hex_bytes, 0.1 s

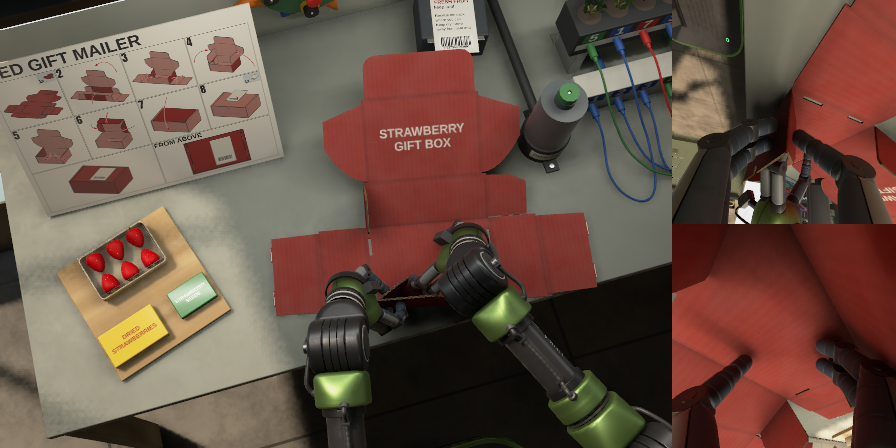R 158 1346 354, -29 95 11, -48 -4 -87, 69, tips 0 -44 146, 12 43 147, -12 42 146. L 81 1310 281, 49 85 18, -42 5 90, 16, tips 0 17 143, 12 -15 144, -12 -18 145. Base. Camera 2168, 0 95 30, 100 0 0

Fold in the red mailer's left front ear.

80080080080080080074A8008008008008008008008008007F17F1807845803833E2C8007EB7FE800800800800800800800800800
